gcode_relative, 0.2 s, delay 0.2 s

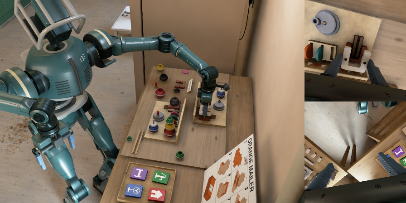R 392 -278 261, 0 0 -100, 0 100 0, 110. L 529 434 78, 0 0 -100, 50 -87 0, 59. Base. Camera 1112 -556 1088, -52 55 -65, 74 68 -2

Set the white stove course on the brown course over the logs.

T2 G91 G1 X-0.1 Y0.2 Z-9.8 A0.0 B0.0 C0.0 S54.3
